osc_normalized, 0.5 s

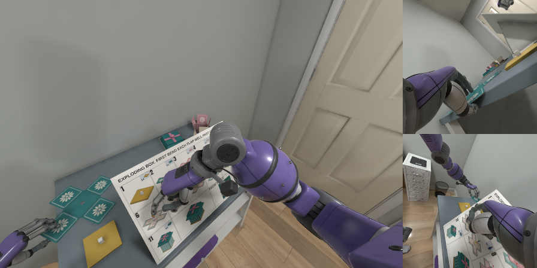R 358 -41 194, -8 4 -100, 34 94 1, 0, tips 33 78 95, 29 110 121, 5 40 64, -10 38 59. L 514 383 9, 59 -45 -67, -45 50 -74, 30, tips 15 -25 124, 21 -69 125, 4 -70 125, -12 -69 122. Base. Camera 158 -29 576, 76 -27 -60, -34 -94 0

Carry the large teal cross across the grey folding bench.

[0.000, 0.000, 0.000, 0.000, 0.000, 0.000, 1.00, 0.000, 0.000, 0.000, 0.000, 0.000, 0.000, 0.000, 0.000, 0.000, 0.000, 0.000, 0.000, 0.025, -0.034, 0.143, 0.000, 0.000, 0.000, 0.68, 0.004, -0.047, -0.005, 0.000, 0.034, -0.002, 0.000, 0.026, -0.002, 0.000, 0.038, 0.000, 0.000, 0.000, 0.000]
